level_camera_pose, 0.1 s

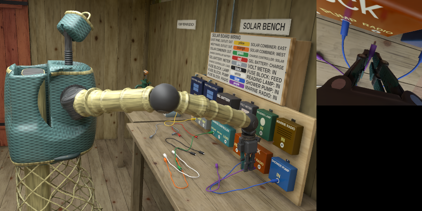R 472 638 1338, 11 99 4, 29 0 -96, 14. Base. Camera 726, 1 26 97, 100 -5 0
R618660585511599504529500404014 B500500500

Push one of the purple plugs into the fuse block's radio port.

R618659585511599504529500404000
